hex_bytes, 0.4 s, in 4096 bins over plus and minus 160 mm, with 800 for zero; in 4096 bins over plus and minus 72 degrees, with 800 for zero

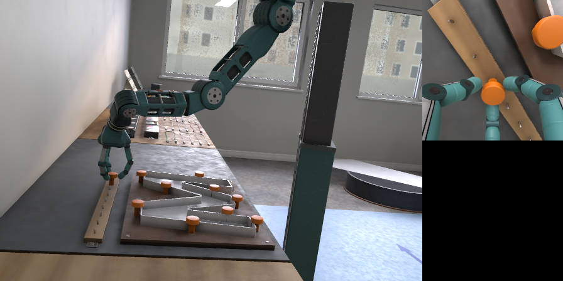R -271 374 1238, 0 100 0, 61 0 -80, 34, tips 0 -25 152, 22 13 153, -21 12 153. Base. Camera 422, 2 19 98, 99 -11 0

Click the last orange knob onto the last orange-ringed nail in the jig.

800800800800800800E8C8008837D67837B67BF87D7B77C0800800800
